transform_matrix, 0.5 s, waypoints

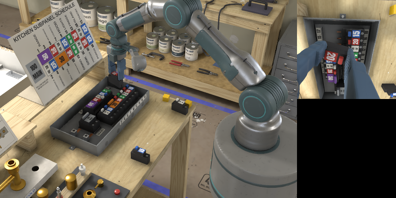R 701 -143 1014, 0 0 -100, -97 26 0, 45. Base. Camera -150 1102 2065, 39 -68 -62, -87 -49 0
matrix: -0.261 -0.965 -0.002 0.701 -0.965 0.261 0.001 -0.143 0.000 0.002 -1.000 1.014; gripper: 0.045
base: 0.000 0.000 0.000

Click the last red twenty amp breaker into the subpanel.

matrix: -0.011 -1.000 0.004 0.736 -1.000 0.010 -0.007 -0.143 0.007 -0.004 -1.000 0.962; gripper: 0.035
